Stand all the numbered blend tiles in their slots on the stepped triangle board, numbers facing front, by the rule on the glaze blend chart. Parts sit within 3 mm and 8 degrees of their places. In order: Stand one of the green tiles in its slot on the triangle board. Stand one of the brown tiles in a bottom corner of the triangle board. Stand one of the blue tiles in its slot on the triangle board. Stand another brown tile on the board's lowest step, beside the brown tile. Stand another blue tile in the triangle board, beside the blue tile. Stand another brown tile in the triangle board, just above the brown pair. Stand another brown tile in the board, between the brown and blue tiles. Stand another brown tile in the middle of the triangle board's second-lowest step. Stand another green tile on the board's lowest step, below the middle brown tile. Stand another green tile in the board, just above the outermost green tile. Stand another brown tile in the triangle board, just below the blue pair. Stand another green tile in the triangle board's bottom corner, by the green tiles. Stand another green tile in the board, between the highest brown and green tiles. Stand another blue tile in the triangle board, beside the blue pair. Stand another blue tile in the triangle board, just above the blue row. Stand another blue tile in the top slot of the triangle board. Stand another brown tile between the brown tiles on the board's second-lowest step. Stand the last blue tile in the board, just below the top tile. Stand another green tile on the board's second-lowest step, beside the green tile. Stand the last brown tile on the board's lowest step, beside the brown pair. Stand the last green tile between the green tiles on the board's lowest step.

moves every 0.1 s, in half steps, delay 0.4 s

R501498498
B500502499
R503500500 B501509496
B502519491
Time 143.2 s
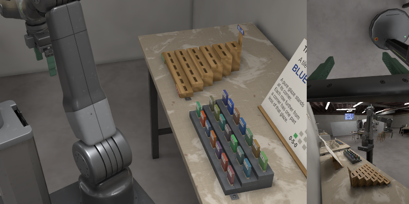C537 R404676544500600500554500416110e441578469

B503528486
B504536482
B506544479
B507552476
R502500501 B507557472
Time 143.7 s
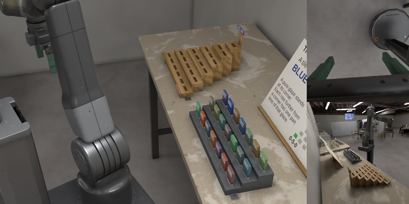C537 R404676549500600500552500415110e440578472

B508562470
B509566468
B509569467
B509569466
B509569466
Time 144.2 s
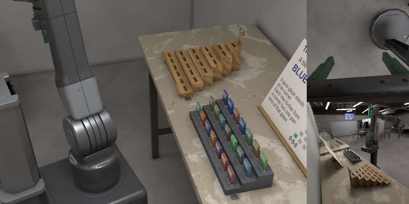C537 R403676577500600500544500410110e432578495

B509568466
B509566468
B508563470
B507558472
B507551475
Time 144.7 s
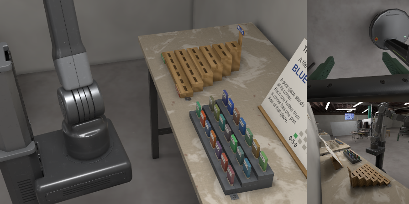C537 R406676616500600500533500406110e425578530

B506544479
B504536482
B503528486
B502519491
B501510495
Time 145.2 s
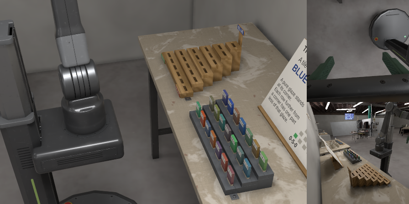C537 R412676648500600500523500403110e422578561

hold
hold
hold
hold
E499503
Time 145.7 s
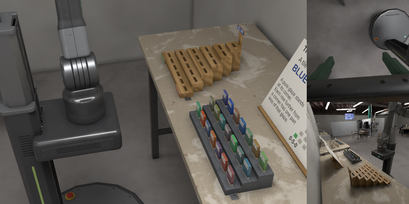C537 R415676659500600500519500402110e422578574

E494520
E487546
E481566
E481566
E487545
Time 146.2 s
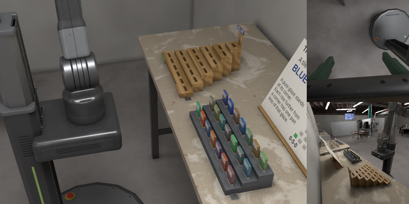C537 R415676659500600500519500402110e422578575

hold
hold
hold
hold
hold
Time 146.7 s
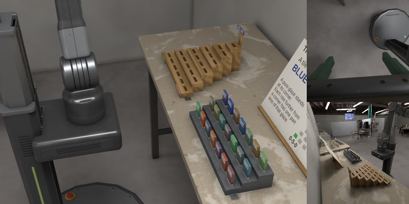C537 R415676659500600500519500402110e422578575

hold
R516502491500500500460
R532506482500500500460
R555510468500500500460
R573514457500500500460
R587516450500500500460
R592518446
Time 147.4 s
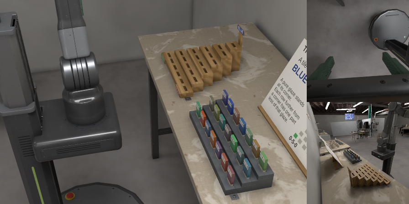C537 R417676658500600500519500402110e423578574

R593520443
R591520440
R589518438
R590518436
R588520436
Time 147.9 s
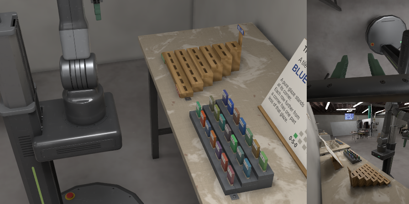C537 R436680647500600500519500402044e428576567

R586520433
R586520433
R585518431
R583518428
R582520426
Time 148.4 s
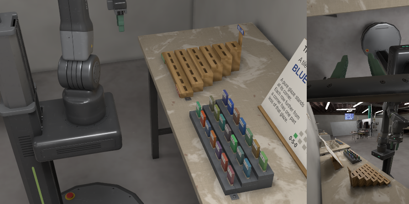C537 R462686629499600500519500402044e432575559

R581520428500498498500
R580520426
R578518423
R576520421
R574520421
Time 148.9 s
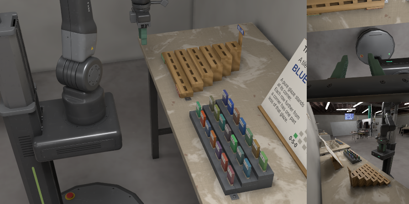C537 R482691613499600500519500402044e435575557

R572520420
R573520418
R571518418
R569520416498500500500
R568520413
